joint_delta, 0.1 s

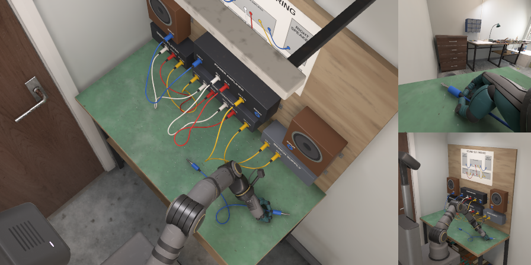R joints -18 52 -4 87 125 -68 14, 539 -52 -1, 53 -43 -73, -63 -78 0, 0, tips 15 30 91, 15 47 92, 5 36 62. Torso joints 539. Base. Camera 109 -168 1593, 26 28 -92, 74 -67 0

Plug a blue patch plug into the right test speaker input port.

R500502500499500501501501t502513492i503487491m500500498
